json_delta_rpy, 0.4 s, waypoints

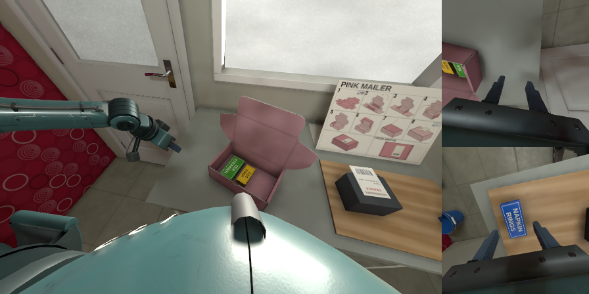R 296 -707 91, 0 0 -100, 8 100 0, 72. L 438 231 134, 37 -19 -91, 47 88 0, 44. Base. Head 7 49. Camera 107 10 533, 66 9 -75, 13 -99 0

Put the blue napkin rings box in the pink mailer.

{"right": {"position": {"x": 2.8, "y": -3.7, "z": -1.2}, "rotation": {"roll": -0.4, "pitch": -0.2, "yaw": 0.5}}, "left": {"position": {"x": -0.2, "y": 0.1, "z": 0.1}}, "head": {"pan": 0.1, "tilt": 0.0}}
